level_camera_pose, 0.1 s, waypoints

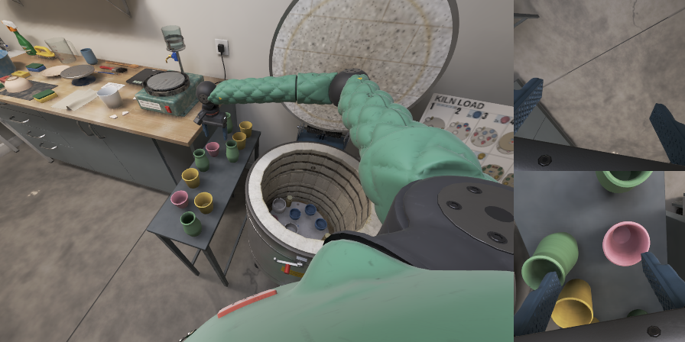R -186 609 719, 0 100 -1, -96 1 28, 83. L -862 214 37, 0 100 0, -87 0 -50, 110. Base. Head -30 50. Camera 1266, 0 77 64, 100 -1 0
R454652430500600499404501528083 L285554259500600500413500450110 B500500500 E500500

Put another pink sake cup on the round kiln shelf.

R446654433500600500404500528083 L285553259500600500413500450110 E503499
